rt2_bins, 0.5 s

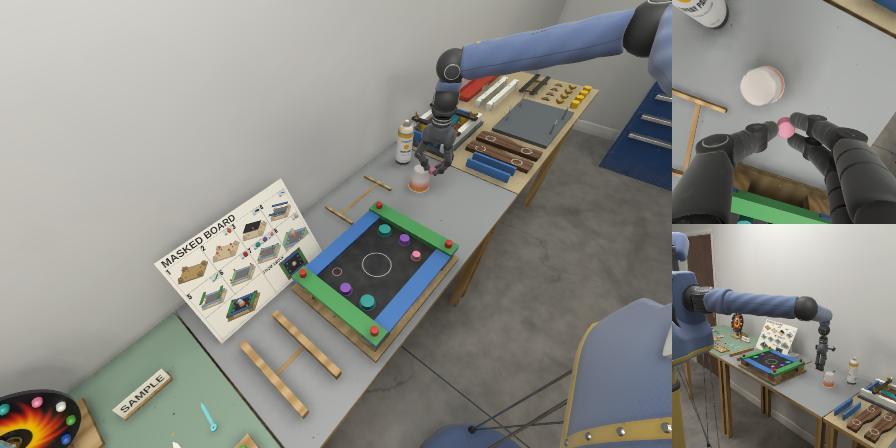R 633 -690 1024, 0 0 -100, -99 -16 0, 12, tips 0 -19 176, 15 16 178, -15 16 178. Base. Camera 375 257 1773, 41 -53 -74, -83 -55 -7

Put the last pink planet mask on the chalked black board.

0 144 222 128 127 128 150 255 128 128 128 128 128 128 128 128 128 128 128 128
